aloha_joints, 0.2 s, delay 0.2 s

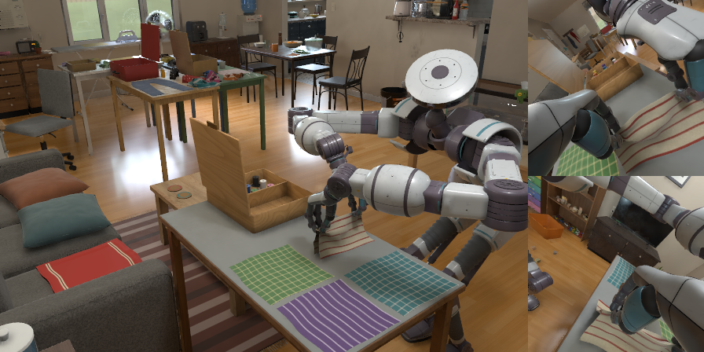R joints 124 44 -84 125 106 -60 -25, 531 21 108, -1 1 -100, -20 98 1, 0, tips 21 54 151, 29 69 154, 6 69 152. L joints 134 49 -97 108 108 -52 -25, 704 72 105, 1 0 -100, -20 98 0, 0, tips 23 -52 151, 29 -72 154, 6 -72 153. Torso joints 265. Base. Camera 1440 1294 915, -36 -84 -40, -91 41 -3
[2.345, 0.854, -1.696, 1.894, 1.881, -0.911, -0.429, 0.00, 0.023, -0.052, 0.151, 0.029, -0.072, 0.154, 0.006, -0.072, 0.153, 2.168, 0.770, -1.470, 2.181, 1.845, -1.038, -0.429, 0.00, 0.021, 0.054, 0.151, 0.029, 0.069, 0.154, 0.006, 0.069, 0.152, 0.265, 0.000, 0.000, 0.000]

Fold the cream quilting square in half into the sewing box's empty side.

[2.398, 0.842, -1.684, 1.887, 1.919, -0.944, -0.413, 0.00, 0.024, -0.063, 0.147, 0.030, -0.062, 0.151, 0.006, -0.067, 0.152, 2.222, 0.755, -1.444, 2.178, 1.894, -1.062, -0.399, 0.00, 0.024, 0.064, 0.147, 0.029, 0.058, 0.150, 0.006, 0.067, 0.151, 0.263, 0.000, 0.000, 0.000]
